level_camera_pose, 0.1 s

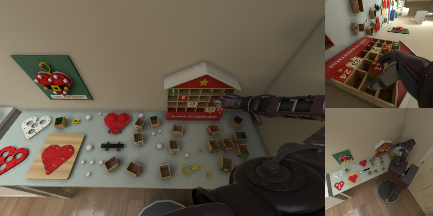R 290 531 457, 1 63 78, -100 0 1, 60, tips 12 3 105, 20 76 106, 6 76 106, -8 34 55, -18 33 50. Base. Head -26 52. Camera 1521, 0 78 62, 100 0 0
R572633364501563578400500501060t500500500i500500500m500500500r500500500l500500500 B500500500 E500500

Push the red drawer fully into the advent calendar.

R572633367501563578400499502060m499501500r500500499 E501500
